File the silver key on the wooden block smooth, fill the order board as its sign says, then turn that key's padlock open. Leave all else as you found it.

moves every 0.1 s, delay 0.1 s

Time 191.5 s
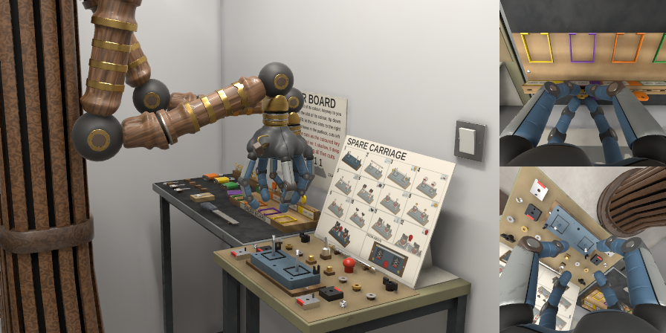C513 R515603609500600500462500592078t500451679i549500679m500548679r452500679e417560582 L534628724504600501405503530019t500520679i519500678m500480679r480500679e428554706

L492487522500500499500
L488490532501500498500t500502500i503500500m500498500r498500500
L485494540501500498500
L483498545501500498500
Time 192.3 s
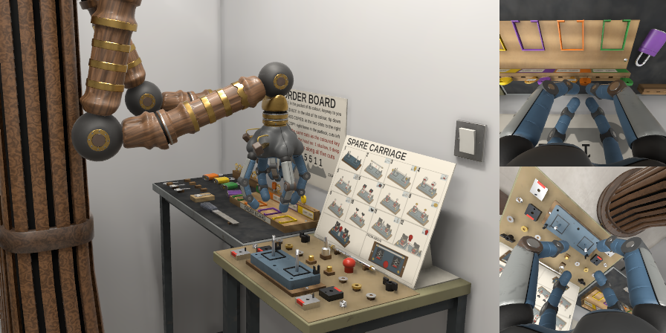C513 R515603609500600500462500592078t500451679i549500679m500548679r452500679e417560582 L523623756509600503405508531023t500522679i522500678m500478679r478500679e421556713

L483499547502499497500
L482499547502499498500
L483500547502500498500
L484502548502500498500
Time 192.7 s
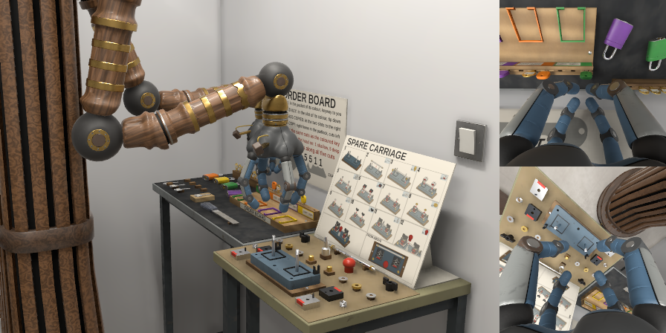C513 R515603609500600500462500592078t500451679i549500679m500548679r452500679e417560582 L516623777513599505405511530023t500522679i522500678m500478679r478500679e419556718

L483503547502500498500
L483505546502500497500
L484506544502499497500
L485507540502499498500
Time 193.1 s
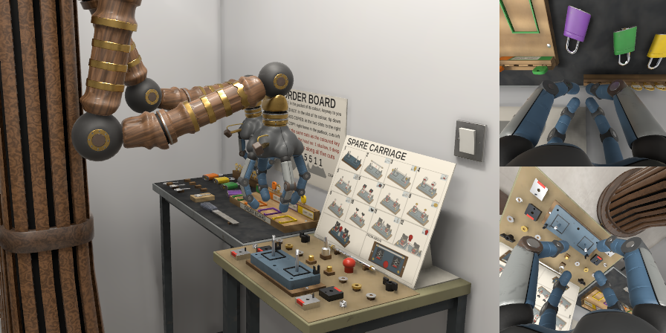C513 R515603609500600500462500592078t500451679i549500679m500548679r452500679e417560582 L510625796516599507406513531023t500522679i522500678m500478679r478500679e419554723

L488511531502500499500
L492514521502500499500
L496516510
L498515502
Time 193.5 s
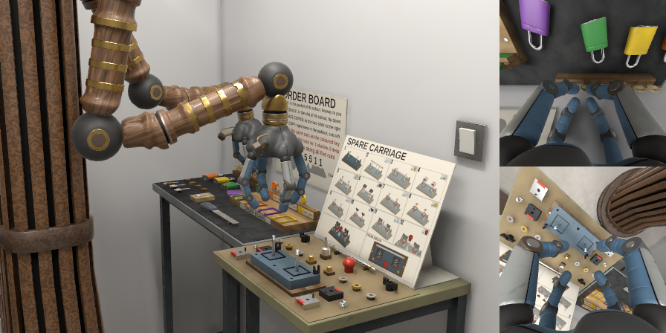C513 R514603609500600500462500592078t500451679i549500679m500548679r452500679e417560582 L505631811518598509406515531023t500522679i522500678m500478679r478500679e421552729

L499511499
L499507499
hold
hold
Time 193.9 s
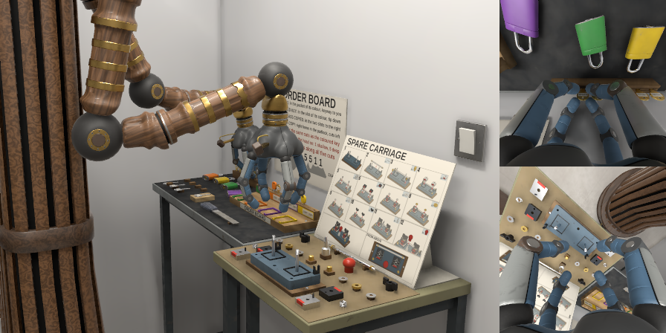C513 R514603609500600500462500592078t500451679i549500679m500548679r452500679e417560582 L505636811518598509406514531023t500522679i522500678m500478679r478500679e421552730

hold
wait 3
L500499498
hold
hold
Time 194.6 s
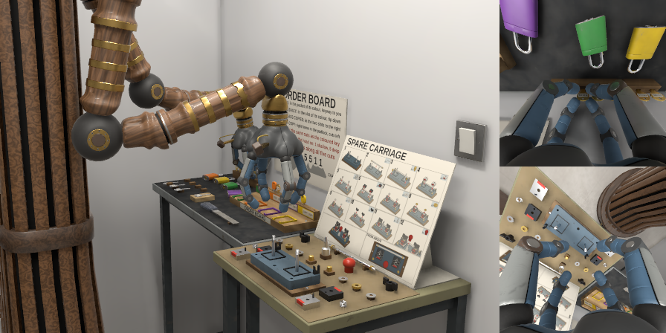C513 R515603609500600500462500592078t500451679i549500679m500548679r452500679e417560582 L505636811518598509406514531023t500522679i522500678m500478679r478500679e421552729

hold
Lt500495500i496500500m500505500r505500500
hold
Lt500495500i496500500m500505500r505500500
Lt500495500i495500500m500505500r506500500
Lt500495500i495500500m500505500r505500500
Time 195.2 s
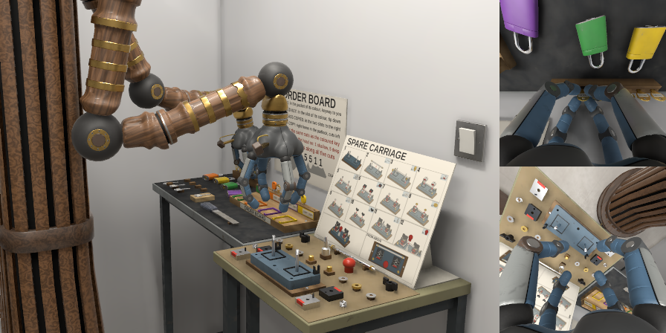C513 R515603609500600500462500592078t500451679i549500679m500548679r452500679e417560582 L505636811518598509406514531013t500516679i518500679m500483679r483500679e421552729

Lt500495500i495500500m500505500r506500500
Lt500499500i495500500m500506500r502500500
Lt500499499i499500500m500502499r502500499
Lt500493496i492500495m500509494r510501494
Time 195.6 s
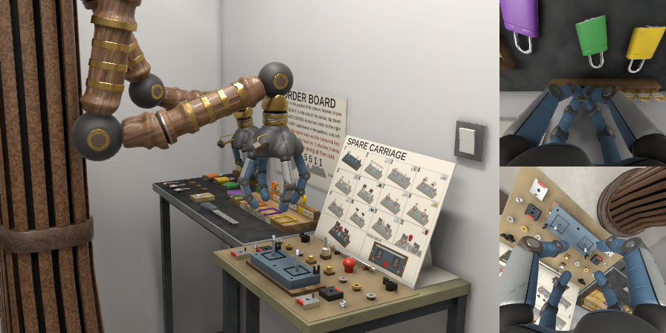C513 R514603609500600500462500592078t500451679i549500679m500548679r452500679e417560582 L505636811518598509406514531006t500513680i514500680m500487680r486499680e421552729

Lt500487493i484499490m501517489r519501489
Lt500484490i479499486m501522485r524501485
Lr522501486
Li482499488m500521486
Lt500486492
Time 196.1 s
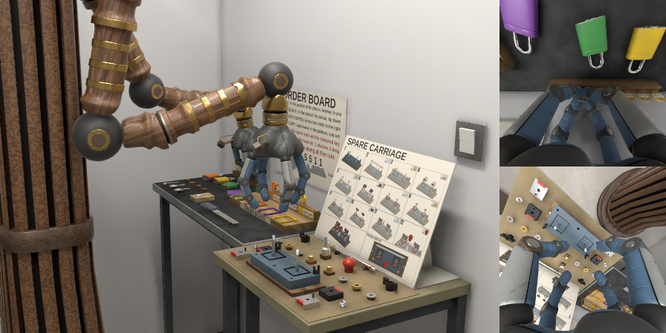C513 R514603609500600500462500592078t500451679i549500679m500548679r452500679e417560582 L505636811518598509406514531002t500511678i511501677m500489678r489499678e421552730

Lr521502486
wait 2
L500495499
L500491498
L499485498
L499480498i483498489r521503486
L500472496
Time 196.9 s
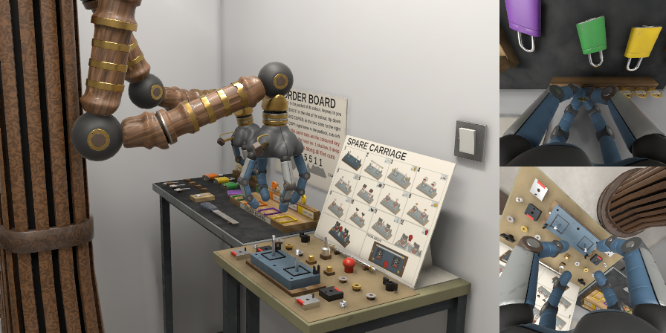C513 R514603609500600500462500592078t500451679i549500679m500548679r452500679e417560582 L505631811518598510406514531002t500511678i511501677m500489678r489499678e420552729

L501467493
L502464487499500501500
L503464479498500502500
L505471470498500504500
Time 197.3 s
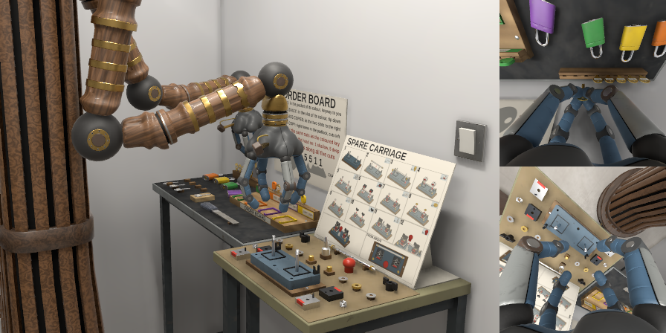C513 R514603609500600500462500592078t500451679i549500679m500548679r452500679e417560582 L505619808518598509406514531002t500511678i511501677m500489678r489499678e419553727

L506481462498500505500
L508491454497500505500
L509497448496500505500
L509501447497500506500
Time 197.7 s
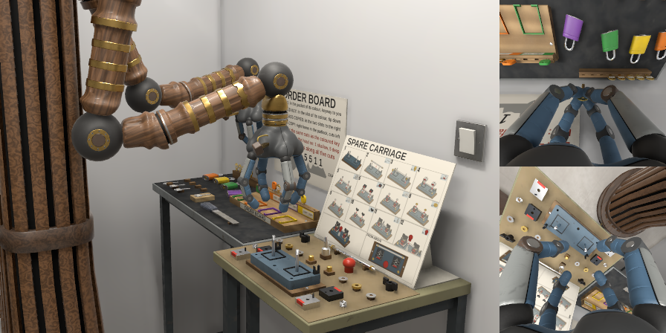C513 R515603609500600500462500592078t500451679i549500679m500548679r452500679e417560582 L509610790512599506405509530002t500511678i511501677m500489678r489499678e419555720

L509503449497501506500
L507507454497501505500t500486491i483497489r521504486
L506509462497500504500
L504509474
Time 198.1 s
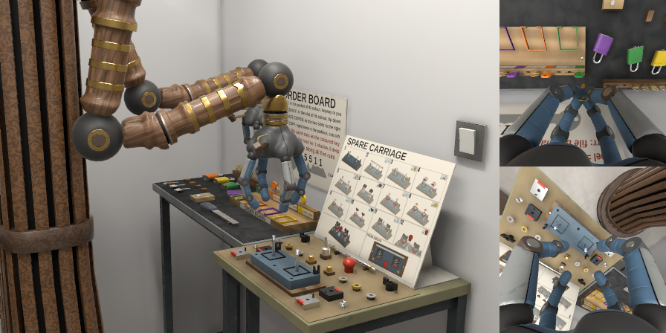C513 R515603609500600500462500592078t500451679i549500679m500548679r452500679e417560582 L512612769504600503405503530002t500511678i511501677m500489678r489499678e420556715

L502508484498500501500
L500505493
L500501498
hold
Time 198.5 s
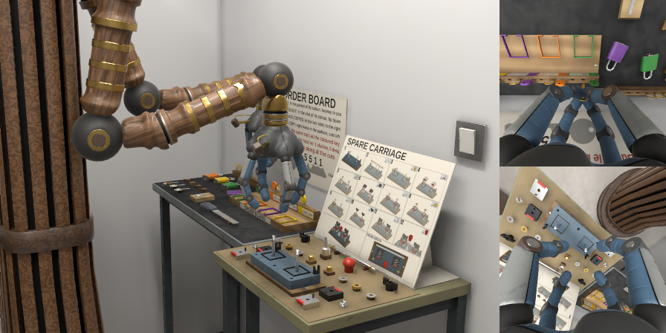C513 R515603609500600500462500592078t500451679i549500679m500548679r452500679e417560582 L513615763502600501405501530002t500511678i511500677m500489678r489499678e420556714

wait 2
Li483496490r521505486
hold
L498499500
hold
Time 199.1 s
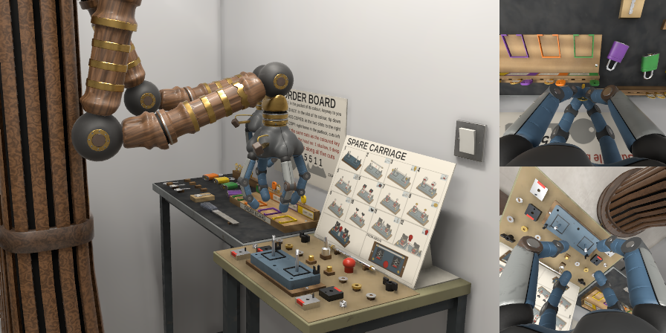C513 R515603609500600500462500592078t500451679i549500679m500548679r452500679e417560582 L513615763502600501405502530002t500511678i511500677m500489678r489499678e420556715

hold
hold
L499507500501500498500
L498515500501500497500
L497519500501500496500
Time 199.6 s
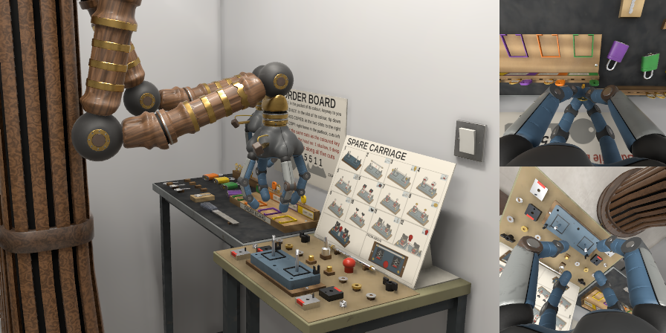C513 R515603609500600500462500592078t500451679i549500679m500548679r452500679e417560582 L513618763504600501405503530002t500511678i511500677m500489678r489499678e418557714

L498517500
L498512500501500498500
L499506499r521506487
L499502499
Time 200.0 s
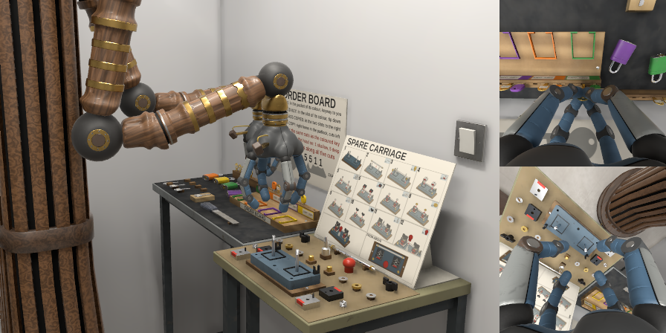C513 R514603609500600500462500592078t500451679i549500679m500548679r452500679e417560582 L513624763507600502405506530002t500511678i511500677m500489678r489499678e416557713

hold
hold
L499502500
L499505500
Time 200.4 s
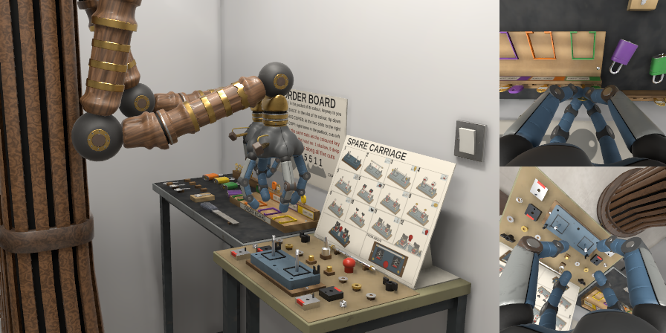C513 R515603609500600500462500592078t500451679i549500679m500548679r452500679e417560582 L513625763507600503405506530002t500511678i511500677m500489678r489499678e416558712

L498509499
L498511499
L499510500
L499506500t499489493i488497492m500516490r516504490
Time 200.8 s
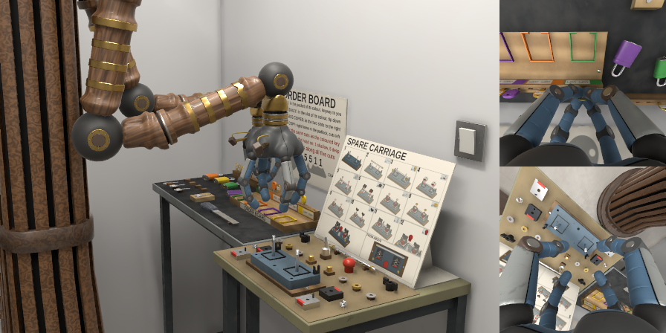C513 R515603609500600500462500592078t500451679i549500679m500548679r452500679e417560582 L513629763507600502405506530002t500511678i511500677m500489678r489499678e416558712

L499503500t500496498i496499498m500505497r506502497
Lt500501500i501500500m500499500r499500500
Lt500501500i501500500m500499500r499500500
Lt500502500i502500500m500499500r498501500
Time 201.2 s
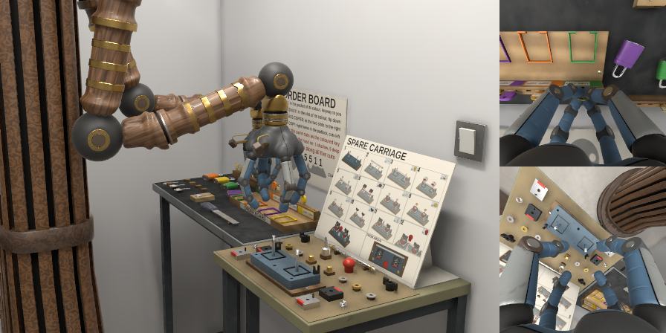C513 R515603609500600500462500592078t500451679i549500679m500548679r452500679e417560582 L513630763507600502405506530005t500512679i513501678m499487679r487499679e416558712

L499499499t500502499i502500499m500498499r498501499
Lt500506499i506499499m500495499r494501499
Lt500507500i507499501m501493500r493501500
Lt500505501i505499502m501495501r495500501
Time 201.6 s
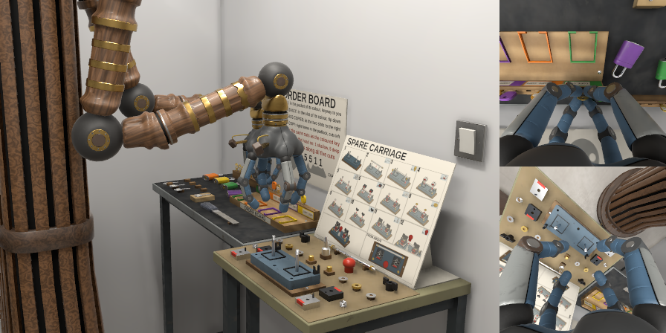C513 R515603609500600500462500592078t500451679i549500679m500548679r452500679e417560582 L513630763507600503405506530015t500518678i518500677m499483678r482500678e416558712

Lr498500501
hold
hold
L499495500
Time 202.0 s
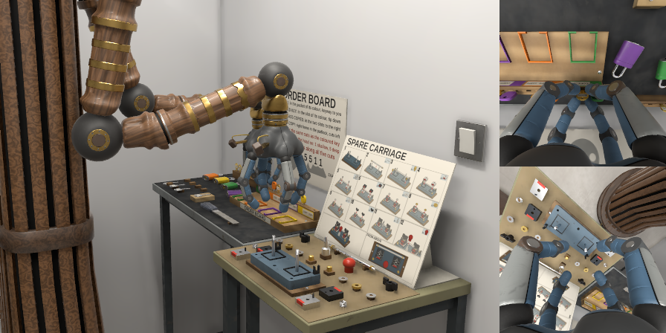C513 R515603609500600500462500592078t500451679i549500679m500548679r452500679e417560582 L513630763507600503405506530020t500520679i520500679m500480679r480500679e416558712

L499490501
L498483504
L496477510t500502500i502500500m500498500r498500500
L494477521501500499500
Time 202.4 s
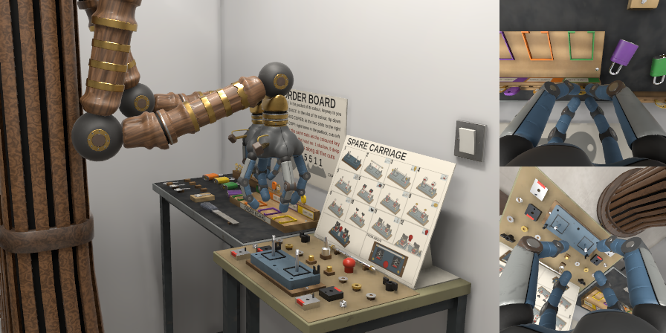C513 R515603609500600500462500592078t500451679i549500679m500548679r452500679e417560582 L512624766508600503405506530021t500520679i520500679m500480679r480500679e416557713

L492481531501500498500t500501500
L491488541501500497500
L489493547502500497500
L488497550502500497500
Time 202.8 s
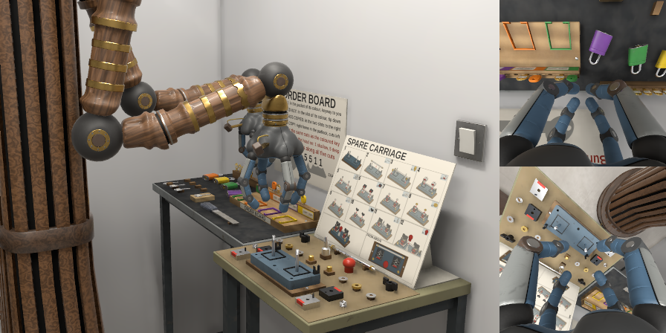C513 R515603609500600500462500592078t500451679i549500679m500548679r452500679e417560582 L509618783511599505405509530023t500522679i522500679m500478679r478500679e417556718

L488499550502500497500
L488500549503500497500
L488502547503499497500
L490509542502499497500
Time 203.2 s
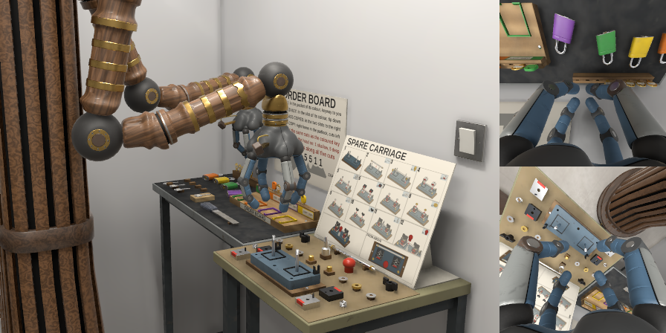C513 R515603609500600500462500592078t500451679i549500679m500548679r452500679e417560582 L504619805516598507406513531023t500522679i522500679m500478679r478500679e419553726

L491517536502500498500
L493524526502500498500
L495527515
L497524506
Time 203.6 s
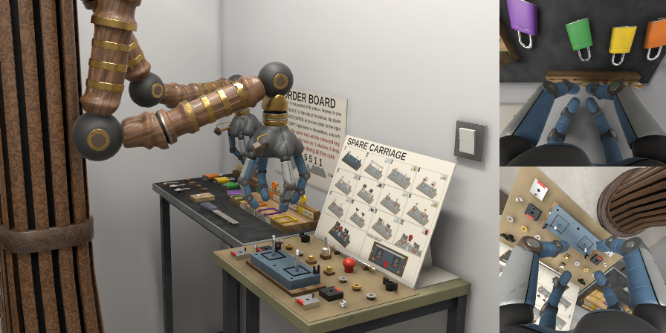C513 R514603609500600500462500592078t500451679i549500679m500548679r452500679e417560582 L501629817518598508406515531023t500522679i522500679m500478679r478500679e421551732

L499519501
L500513498
L500508498
L500503498501500500500
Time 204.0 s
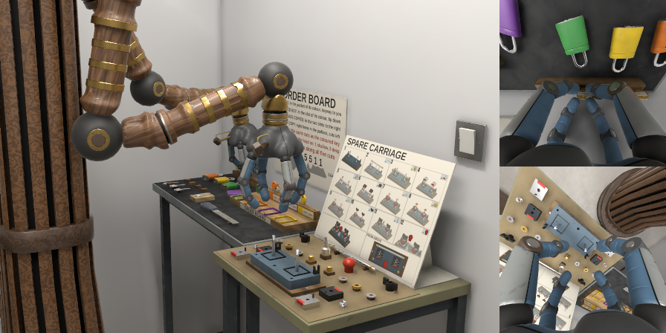C513 R514603609500600500462500592078t500451679i549500679m500548679r452500679e417560582 L501636818518598509406515531023t500522679i522500679m500478679r478500679e421550733

hold
hold
L499499499
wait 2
Lt500495500i495500500m500505500r506500500
hold
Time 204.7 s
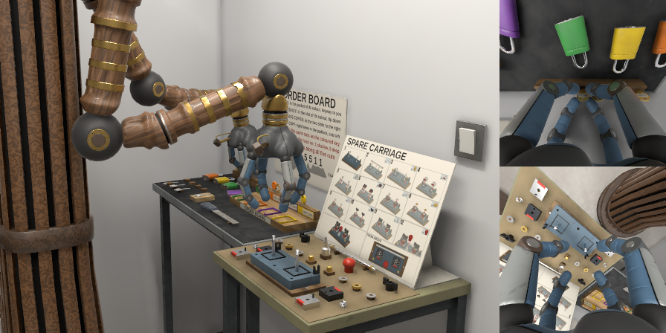C513 R514603609500600500462500592078t500451679i549500679m500548679r452500679e417560582 L501636818518598509406515531023t500522679i522500679m500478679r478500679e421550733

Lt500495500i494500500m500505500r506500500
Lt500495500i494500500m500506500r507500500
Lt500495500i494500500m500505500r506500500
Lt500494499i494500499m500506499r507500499
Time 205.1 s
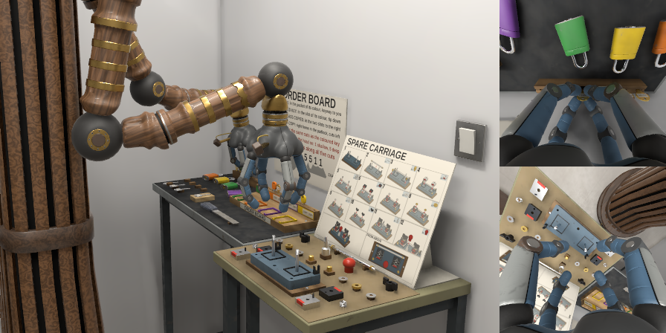C513 R514603609500600500462500592078t500451679i549500679m500548679r452500679e417560582 L501636818518598509406515531012t500516679i516500679m500483679r484500680e421550733

Lt500499499m500504499r502500498
Lt500494497i491500495m500509495r511501494
Lt500489493i483500489m500517489r518501488
Lt500484490i478499485m500522485r524501485
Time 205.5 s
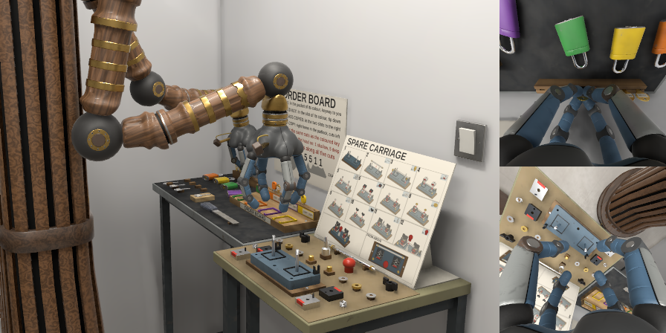C513 R514603609500600500462500592078t500451679i549500679m500548679r452500679e417560582 L501636818518598509406515531006t500513679i512501679m500487679r488499679e421550733

hold
Li480498487m501520487
Lt500487492r522502486
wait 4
L500498498
hold
L500498498
hold
hold
L500495498
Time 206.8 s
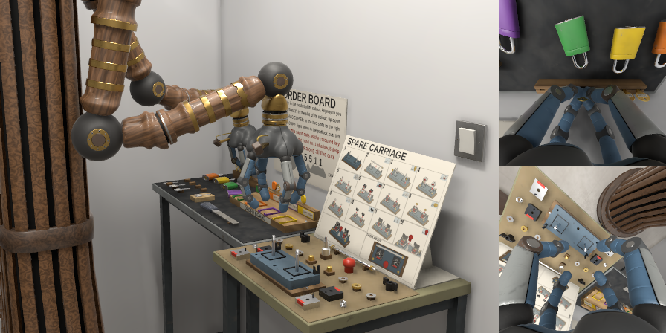C513 R514603609500600500462500592078t500451679i549500679m500548679r452500679e417560582 L501636818518598509406514531003t500511678i511501678m500488678r489499679e421550733

L500491498i481497488r522503486
L500485498
L500478497
L501474494
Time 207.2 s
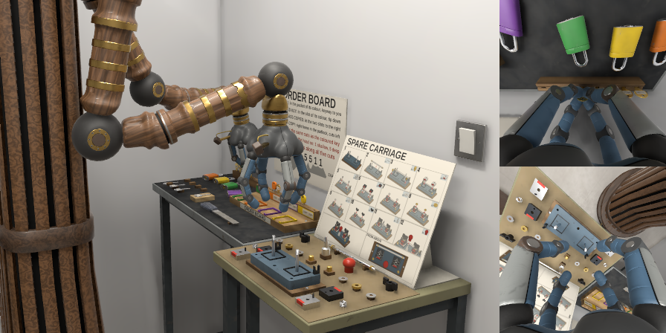C513 R514603609500600500462500592078t500451679i549500679m500548679r452500679e417560582 L501632818518598509406514531003t500511678i511501678m500488678r489499679e421551732

L503468490
L505463485
L507459481499500501500
L508461475499500502500
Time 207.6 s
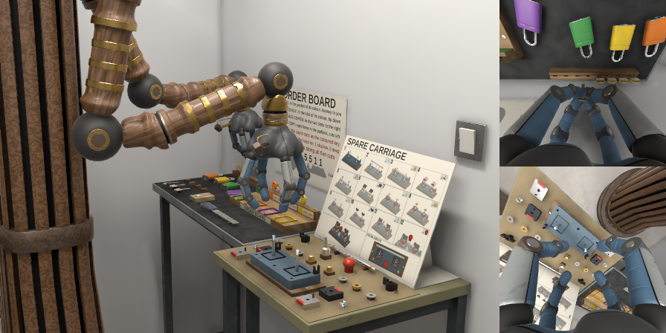C513 R514603609500600500462500592078t500451679i549500679m500548679r452500679e417560582 L503617813518598510406515531003t500511678i511501678m500488678r489499679e420552729

L510467470499500502500
L512477464499500502500i481496488r522504486
L515485458498500502500
L517493454498500502500
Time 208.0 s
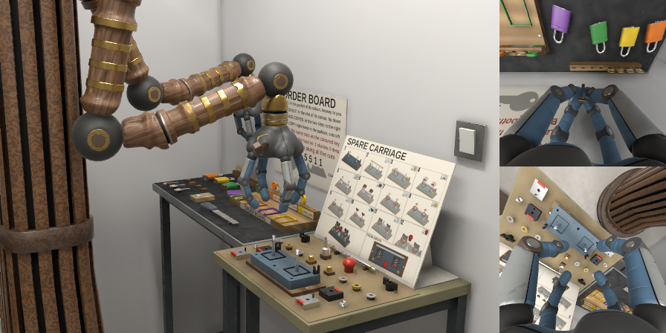C513 R514603609500600500462500592078t500451679i549500679m500548679r452500679e417560582 L508605799516598509406513531003t500511678i511500678m500488678r489499679e420554724

L517498452498500502500
L517499451498500503500
L518499451
L518499452499500502500
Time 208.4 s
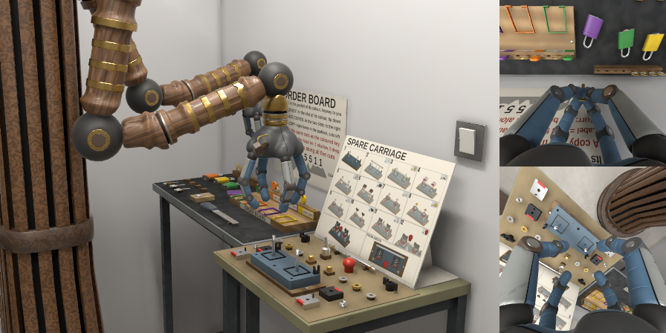C513 R515603609500600500462500592078t500451679i549500679m500548679r452500679e417560582 L515604781513599507405510530003t500511678i511500678m500488678r489499679e421555719

L517500451498500502500
L517499451498501502500
L517499451498501502500
L517499452498500502500t499486492m502520487r522505486
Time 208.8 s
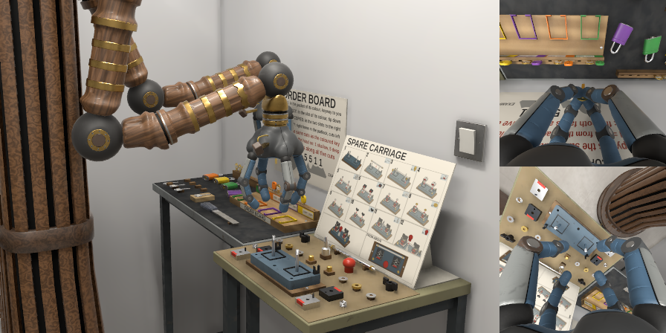C513 R515603609500600500462500592078t500451679i549500679m500548679r452500679e417560582 L524604757510599506405507530003t500511678i511500678m500488678r489499679e424555713

L517500452498500502500
L518499452499500502500
L518499453499500502500
L517500452498500502500
